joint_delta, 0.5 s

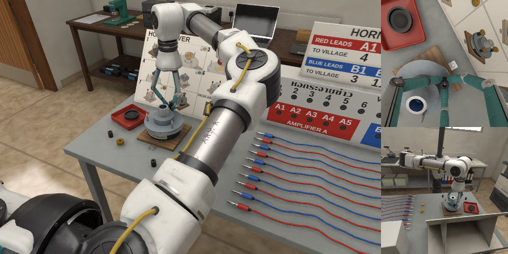R joints 127 20 -101 67 -71 94 -67, 680 -32 910, 0 0 -100, 39 -92 0, 11, tips 0 -11 199, 10 6 199, -11 6 199. Torso joints 152. Base. Camera 0 -333 1385, 75 25 -61, 32 -95 0

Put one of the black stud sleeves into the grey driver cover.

R488504497510492487504489t500508497i489495496m511494496 B500500500
